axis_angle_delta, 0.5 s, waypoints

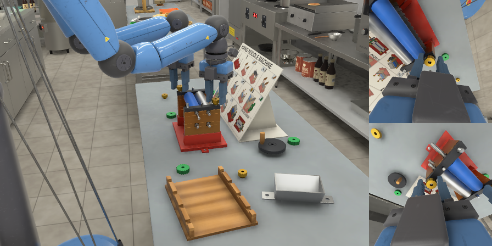R 556 -130 164, 0 1 -100, -59 81 1, 36. L 498 41 162, 0 0 -100, -59 81 0, 35. Base. Camera 64 -1124 600, 32 85 -42, 93 -37 -4

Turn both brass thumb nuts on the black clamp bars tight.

right position: -0.1 0.0 0.0; rotation: 0.00 0.00 1.00 66.0
left position: 0.0 0.0 -0.1; rotation: 0.00 0.00 1.00 66.2
base: 0.0 0.0 0.0
